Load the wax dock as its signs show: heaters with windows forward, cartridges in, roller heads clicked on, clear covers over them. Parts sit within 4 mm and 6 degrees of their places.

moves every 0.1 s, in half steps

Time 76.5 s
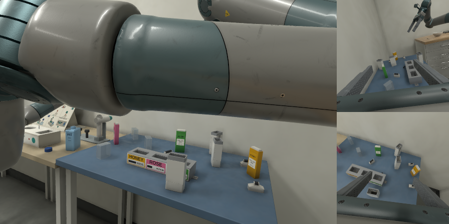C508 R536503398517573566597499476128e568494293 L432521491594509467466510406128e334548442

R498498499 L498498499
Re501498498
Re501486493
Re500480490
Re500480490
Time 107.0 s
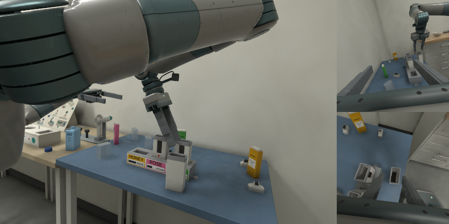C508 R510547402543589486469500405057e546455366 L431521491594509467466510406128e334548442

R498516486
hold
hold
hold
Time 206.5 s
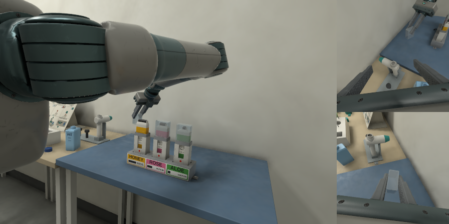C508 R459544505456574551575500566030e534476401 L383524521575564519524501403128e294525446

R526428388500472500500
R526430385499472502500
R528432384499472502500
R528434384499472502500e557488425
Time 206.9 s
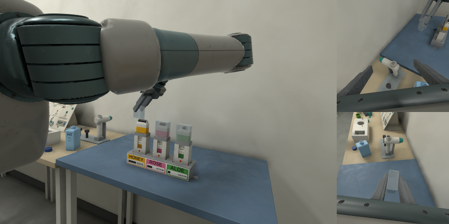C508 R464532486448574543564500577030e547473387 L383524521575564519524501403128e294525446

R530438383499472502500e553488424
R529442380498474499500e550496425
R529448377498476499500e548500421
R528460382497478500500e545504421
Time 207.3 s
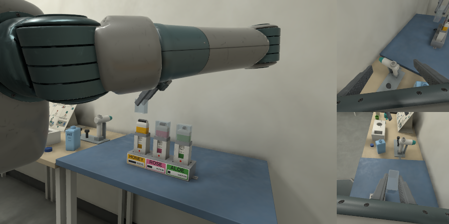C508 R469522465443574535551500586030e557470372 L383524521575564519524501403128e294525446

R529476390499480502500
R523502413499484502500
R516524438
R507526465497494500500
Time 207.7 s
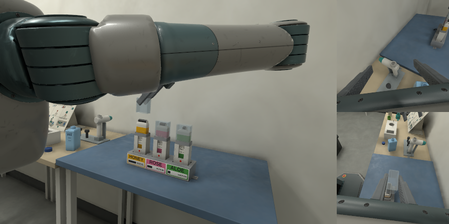C508 R473520450440574529544500590030e563473360 L383524520574564519524501403128e294525446

hold
R499502494500498500500
hold
hold
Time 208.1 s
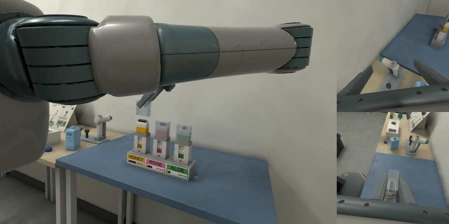C508 R473523448439574528542500591030e564474359 L383524521574564519524501403128e294525446

hold
hold
R501500498
R500500500
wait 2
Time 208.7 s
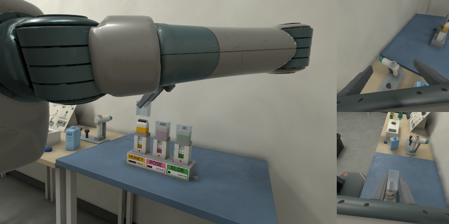C508 R473523448439574528542500591030e564474359 L383524521574564519524501403128e294525446

hold
R500508497
R501516496501498498500
R501522496
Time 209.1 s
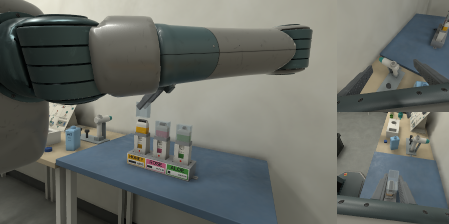C508 R473525448439574528541500591030e564475359 L383524521574564519524501403128e294525446

R501522496
R500526497
R500532497
R500542497
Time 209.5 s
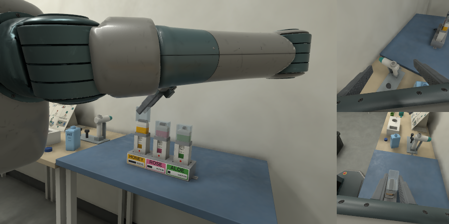C508 R473530448439574528541500591030e564477360 L383524521574564519524501403128e294525446

R501550498
R501552498e499520507
R501546498
R500536497
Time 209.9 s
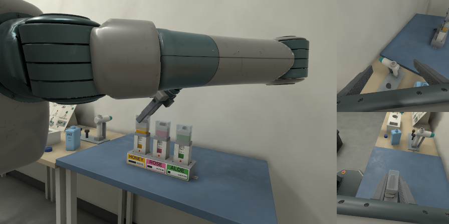C508 R473539448439574528541500591030e564481360 L383524521574564519524501403128e294525446

R500524497
R500514497
hold
hold
hold
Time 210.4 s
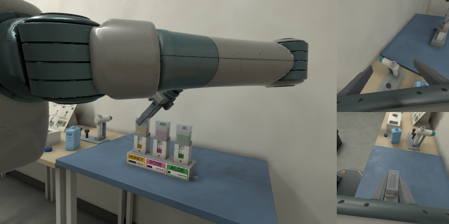C508 R473541448439574528541500591030e564482361 L383524521574564519524501403128e294525446

R501504498500500500515
hold
hold
hold
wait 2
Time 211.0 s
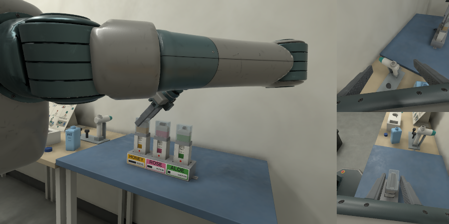C508 R473542448439574527541500591045e564482361 L383524521574564519524501403128e294525446

hold
hold
hold
R511480493500500500540
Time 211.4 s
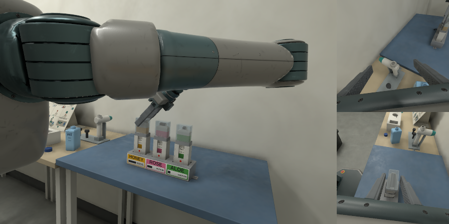C508 R473542448439574528541500591045e564482361 L383524521574564519524501403128e294525446

R523460488500500500540
R539432480500500500540
R548412475500500500540
R555398473500498500540
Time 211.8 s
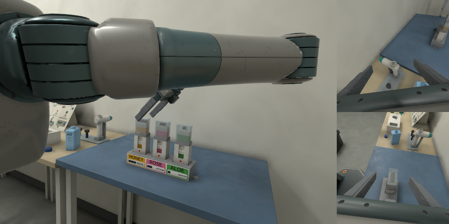C508 R478534446439574528541500591103e566479355 L383524521574564519524501403128e294525446

R558394472500500500510e510464452
R555396473
R551404474
R543420478
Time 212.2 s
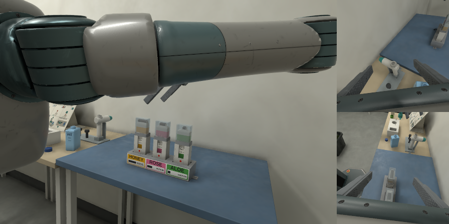C508 R489514441439574528541500591128e568474346 L383524521574564519524501403128e294525446

R533438481
R520462488
hold
hold
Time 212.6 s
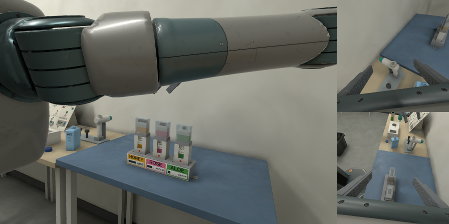C508 R493506439439574528541500591128e568472343 L383524521574564519524501403128e294525446

R500498497
hold
hold
hold
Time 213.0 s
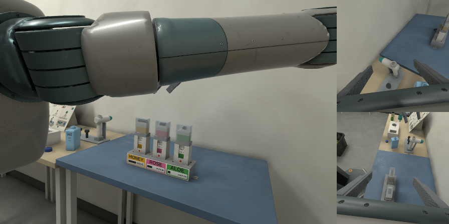C508 R493506439439574528541500591128e568472343 L383524521574564519524501403128e294525446

hold
hold
hold
hold
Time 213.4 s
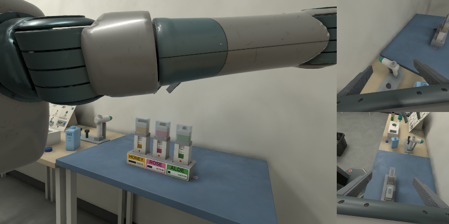C508 R493506438439574528541500591128e568472343 L383524521574564519524501403128e294525446

done
